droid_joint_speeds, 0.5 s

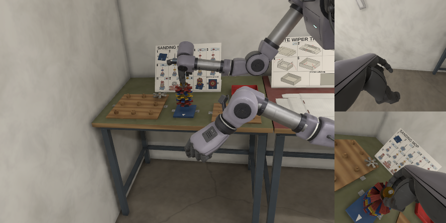R joints 29 -8 69 -43 -89 75, 582 -301 950, 0 1 -100, 27 -96 0, 26, tips 14 27 124, 22 68 125, 5 68 125, -12 43 56, -28 40 51. L joints -12 10 126 4 -76 45, 421 295 960, 14 -33 -93, -85 -52 6, 36, tips 15 -11 124, 24 -82 126, 5 -43 74, -11 -40 66, -27 -38 59. Torso joints 553. Base. Camera 321 984 1494, 24 -85 -47, -97 -22 -10

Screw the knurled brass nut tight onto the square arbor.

[0.31, 0.01, -0.52, 0.07, -0.37, 0.85, 0.88, 0.000, 0.000, 0.000, 0.000, 0.000, 0.000, 0.000, 0.000, 0.000, 0.000, 0.000, 0.000, 0.000, 0.000, 0.000, 0.00, 0.00, 0.00, 0.00, 0.00, 0.00, 0.62, 0.000, 0.000, 0.000, 0.000, 0.000, 0.000, 0.000, 0.000, 0.000, 0.000, 0.000, 0.000, 0.000, 0.000, 0.000, 0.000, 0.000, 0.000, 0.000]
